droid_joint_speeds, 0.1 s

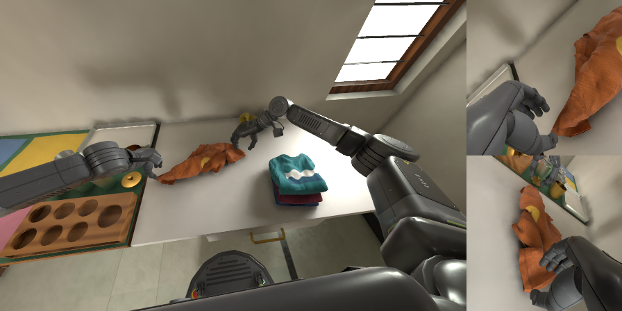R joints 71 38 -73 78 104 -61 -50, 532 -120 893, 1 8 -100, 17 98 8, 39, tips 15 20 124, 21 74 125, 4 74 125, -12 74 122, -27 76 109. L joints 75 62 -87 121 45 -64 64, 457 227 894, -1 -1 -100, -100 9 1, 35, tips 15 -22 125, 21 -71 125, 4 -72 125, -13 -73 122, -28 -75 109. Torso joints 296. Base. Head -8 48. Camera 89 -11 1382, 63 -9 -77, -14 -99 1

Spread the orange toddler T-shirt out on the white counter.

[0.02, -0.16, -0.08, -0.26, 0.11, -0.08, -0.41, 0.60, 0.000, 0.000, 0.000, 0.000, 0.000, 0.000, 0.000, 0.000, 0.000, 0.000, 0.000, 0.000, 0.000, 0.000, 0.000, -0.12, -0.26, 0.04, -0.12, -0.19, -0.49, 0.76, 0.64, 0.000, 0.000, 0.000, 0.000, 0.000, 0.000, 0.000, 0.000, 0.000, 0.000, 0.000, 0.000, 0.000, 0.000, 0.000, 0.000, 0.000, 0.000, 0.00, 0.00, 0.00]
